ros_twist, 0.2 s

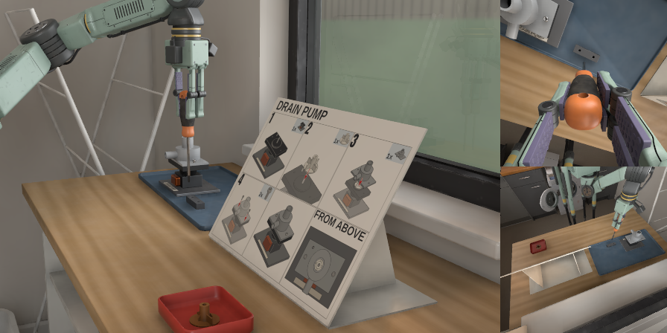R 688 -91 223, 0 0 -100, 21 -98 0, 31. Base. Camera -21 -1272 403, 58 78 -22, 80 -60 0

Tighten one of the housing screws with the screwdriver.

twist: {linear: {x: 0.119, y: 0.161, z: 0.114}, angular: {x: 0.00, y: -0.02, z: 1.38}}
gripper: {position: 0.000}
cmd_vel: {linear: {x: 0.000, y: 0.000}, angular: {z: 0.00}}
